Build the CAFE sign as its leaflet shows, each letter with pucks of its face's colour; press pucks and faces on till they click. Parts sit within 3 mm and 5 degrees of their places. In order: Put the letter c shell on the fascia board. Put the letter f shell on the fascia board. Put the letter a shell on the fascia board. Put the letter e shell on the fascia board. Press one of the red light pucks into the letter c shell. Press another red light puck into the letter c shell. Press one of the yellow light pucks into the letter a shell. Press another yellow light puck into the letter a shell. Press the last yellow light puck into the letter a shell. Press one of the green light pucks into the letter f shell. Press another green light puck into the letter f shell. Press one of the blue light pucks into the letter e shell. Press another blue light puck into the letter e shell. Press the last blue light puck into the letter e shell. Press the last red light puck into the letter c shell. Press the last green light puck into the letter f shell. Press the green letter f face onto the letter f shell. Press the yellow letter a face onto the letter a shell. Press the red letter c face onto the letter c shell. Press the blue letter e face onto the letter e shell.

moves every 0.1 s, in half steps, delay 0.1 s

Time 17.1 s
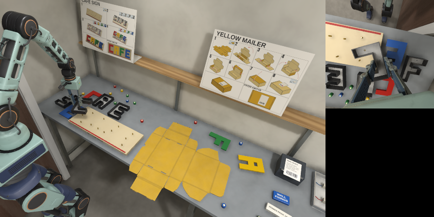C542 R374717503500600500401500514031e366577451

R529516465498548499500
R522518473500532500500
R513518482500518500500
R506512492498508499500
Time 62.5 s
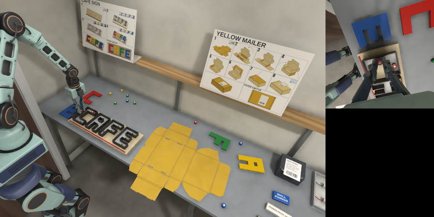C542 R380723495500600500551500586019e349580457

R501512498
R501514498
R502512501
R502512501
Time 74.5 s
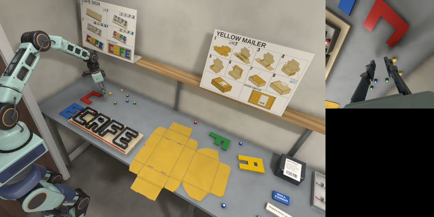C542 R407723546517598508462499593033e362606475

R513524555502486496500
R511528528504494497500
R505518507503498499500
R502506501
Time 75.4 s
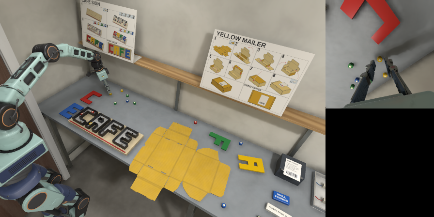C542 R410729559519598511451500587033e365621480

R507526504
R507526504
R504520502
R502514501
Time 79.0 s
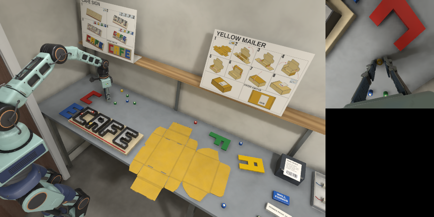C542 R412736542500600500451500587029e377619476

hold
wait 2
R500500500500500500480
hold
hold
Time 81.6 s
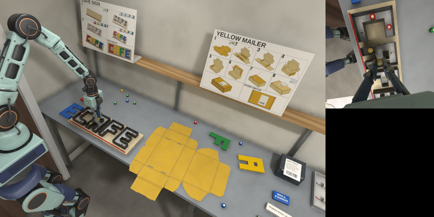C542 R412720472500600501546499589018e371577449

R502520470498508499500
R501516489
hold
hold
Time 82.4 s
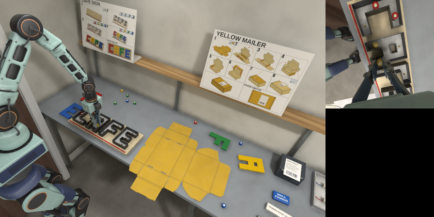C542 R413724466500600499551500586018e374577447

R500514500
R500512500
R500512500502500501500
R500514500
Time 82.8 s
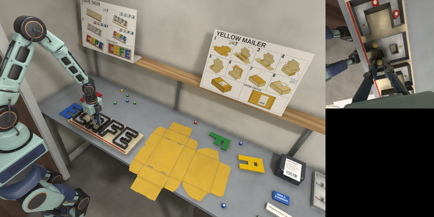C542 R413727466500600500551500586018e376579449

R500518500
R499522502
R500522500
R500516500
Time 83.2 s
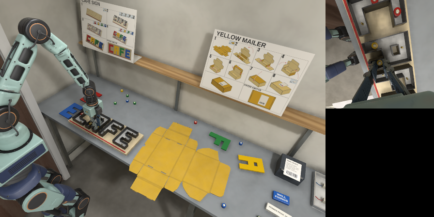C542 R413730466500600500551500586018e379581449

hold
hold
R500508500
R500502500498500499510
R500500500498500499508
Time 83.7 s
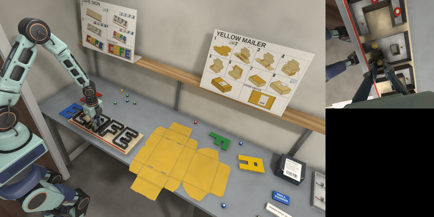C542 R413730466500600501551500586018e379581449

hold
hold
hold
hold
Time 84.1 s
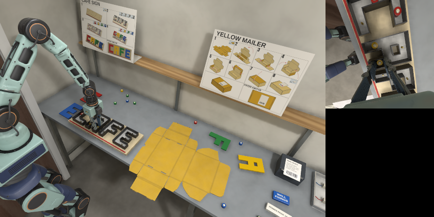C542 R413730466500600500551500586026e378581450

R500490500
R500480500
R497470501
R499466502500500500507
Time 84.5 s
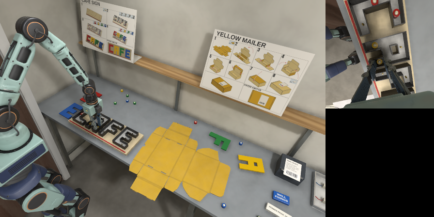C542 R413727466500600500551500586026e377579449

R504464520502496501500
R506470541503488499500
R513484572504476496500
R517500596507466495500
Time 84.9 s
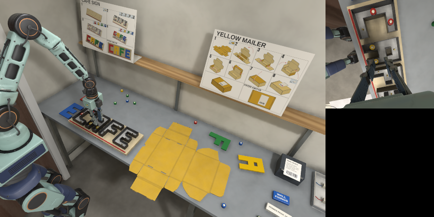C542 R414720472501600502545498589033e373576447

R519506610508458493500
R520506613510450489500
R520504617512444486500
R520506617513440484500
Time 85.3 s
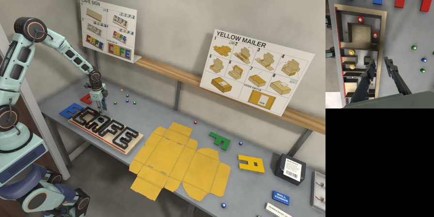C542 R417721496506599509513491599033e373581453

R518506616511438483500
R518506612510440480500
R519504614511440479500
R519504614509440478500
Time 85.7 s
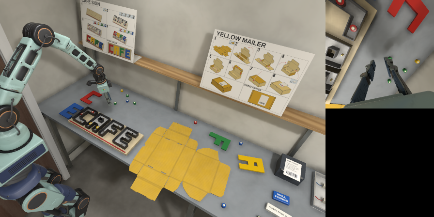C542 R421722521513597519467486593033e376589459

R521506615507442477500
R520506617507444477500
R520506617505450476500
R521506611504458478500
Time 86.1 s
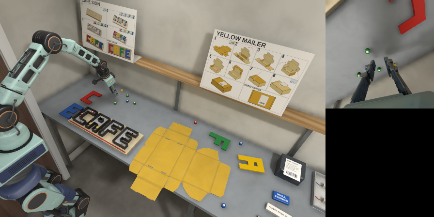C542 R426723546518594530429491570033e379600466

R517512596504468484500
R515518577504476488500
R512522548504486493500
R509522527503494495500
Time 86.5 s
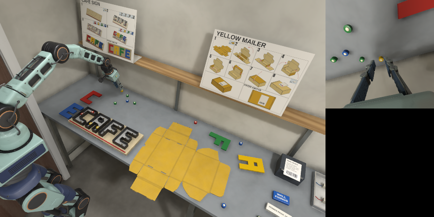C542 R429726565521591535415499552033e380615473

R506514510
hold
hold
hold
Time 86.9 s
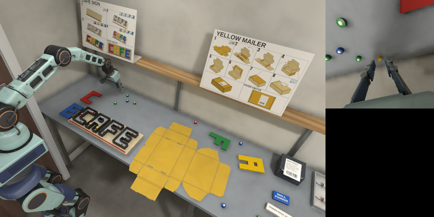C542 R430728568522591536414500551033e381620475

R504510504
R506520510
R507526513
R507524513
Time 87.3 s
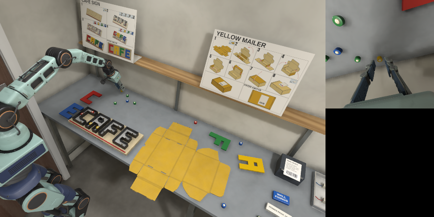C542 R430731569522591536414500551033e381623475

R505520507
R504516506
R503508504
R502504501
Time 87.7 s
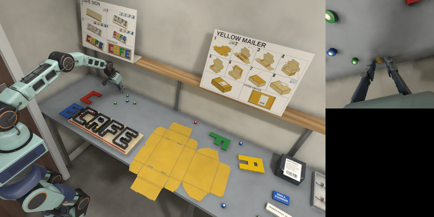C542 R432735571522591536414500551033e382629476

hold
R500500500500500500476
hold
hold
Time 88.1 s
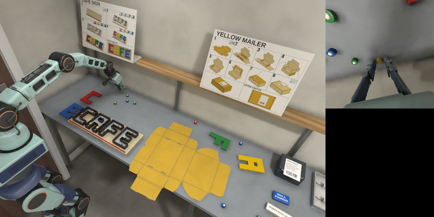C542 R432735571522591536414500551025e382630476

hold
hold
hold
hold
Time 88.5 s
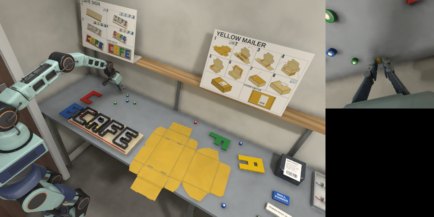C542 R432735571522591536414500551018e382630476

hold
R500486496
R503470486
R517462462
R533470438
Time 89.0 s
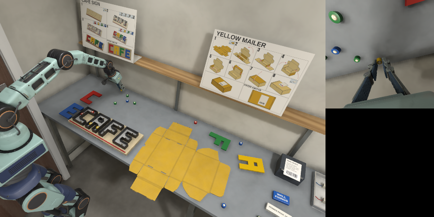C542 R432731569522590536414500551018e382626476

R551482416
R562494403
R567500397
R568502395499500502500
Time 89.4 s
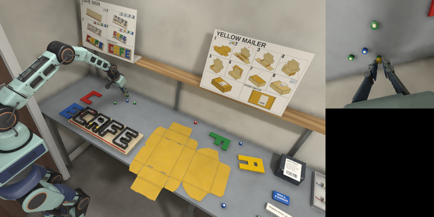C542 R444728550522590536414501551018e390612467

R567500397
R569500398
R567500397
R564504403
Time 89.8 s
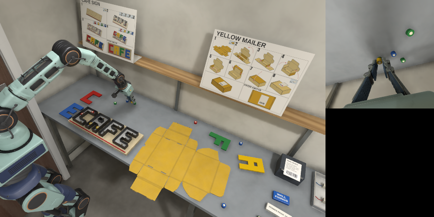C542 R459728527522590536414500551018e403605453

R550518422
R538534443499500502500
R520536470
R507528490
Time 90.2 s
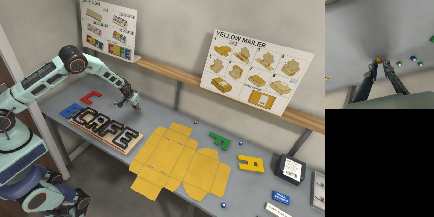C542 R469733512521591536414500551018e413605441

R501516498
R500508500500500500510
hold
hold
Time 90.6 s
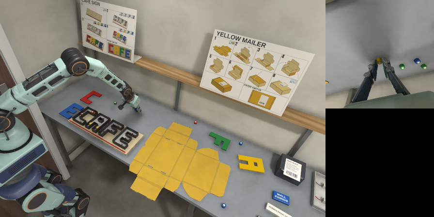C542 R469735512522591536414500551021e415608441

hold
R500502500497500501500
R502502501485500508500
R503502504471500517500
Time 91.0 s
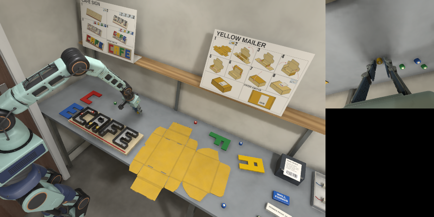C542 R469735512520592534414500551028e415608441

R504502506464500522500
R504502506462500523500
R503500504467500517500
R500498504476500513500
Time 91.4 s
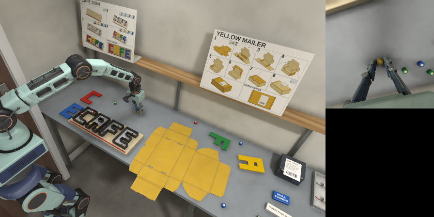C542 R470736513505600509414499551028e413621451

R499498502487500507500
R500502500495500502500
R500500500
R500500500500500500500
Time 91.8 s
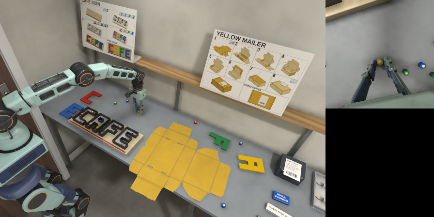C542 R470736513500600500414500551028e412633456

hold
hold
hold
R498498499500500500480
hold
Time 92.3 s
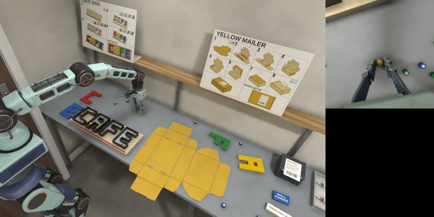C542 R470735513500600500414500551028e412633456

hold
hold
hold
hold
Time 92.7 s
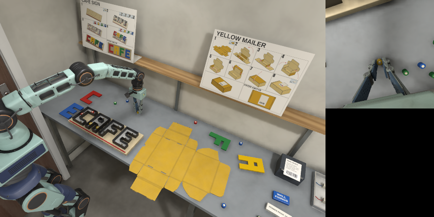C542 R470735513500600500414500551018e412632456

hold
hold
R496486498
R487474494
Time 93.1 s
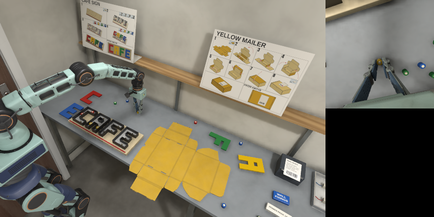C542 R470735513500600500414500551018e412632456

R465468485
R438472471
R413474459
R401478453
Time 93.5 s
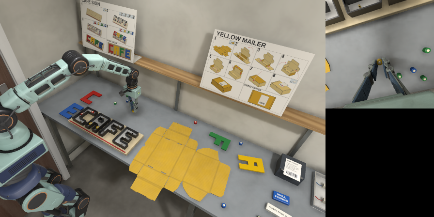C542 R460729508501600501414500551018e409617454

R394480449
R394480449
R394480449
R395480450
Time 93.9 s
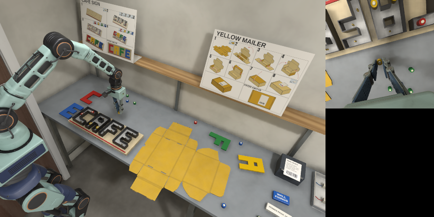C542 R438724498501600501414501551018e398595449

R406484455
R427490463
R452500476
R470508487
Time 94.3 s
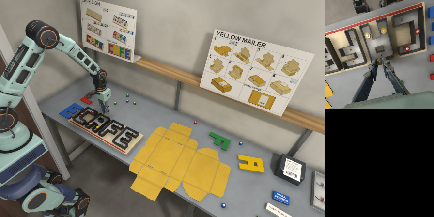C542 R419721489501600500414501551018e388583445

hold
R496502498
hold
R500500500
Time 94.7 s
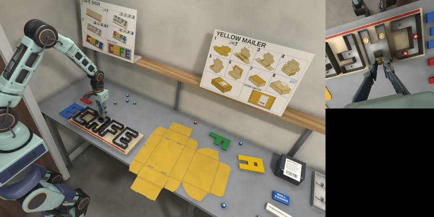C542 R417722487500600500414500551018e387582445

hold
R501506503
R501512503
R499516502
R500514500
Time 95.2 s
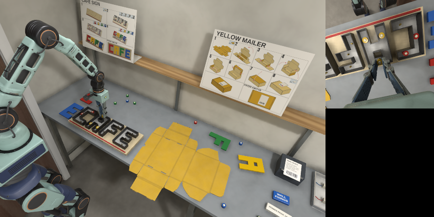C542 R417724488500600500414500551018e387583446

R500512500
R500512500
R500514500
R500518500
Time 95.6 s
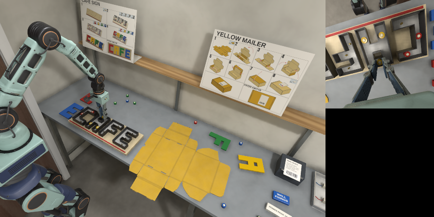C542 R417727488500600500414500551018e388584447

R500522500
R500522500
R500518500
hold
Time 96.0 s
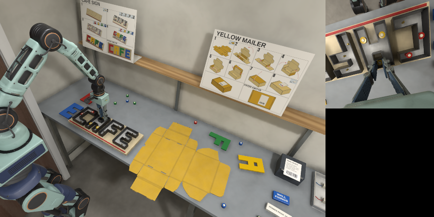C542 R417729488500600500414500551018e389586448

hold
R500510500
R500504500500500500510
R500502500500500500509
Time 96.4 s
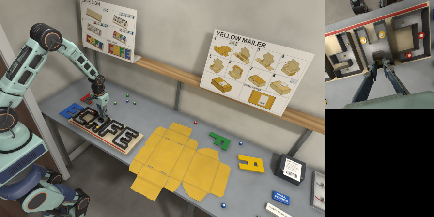C542 R417729488500600500414500551018e389586448

hold
hold
hold
hold
R500490500
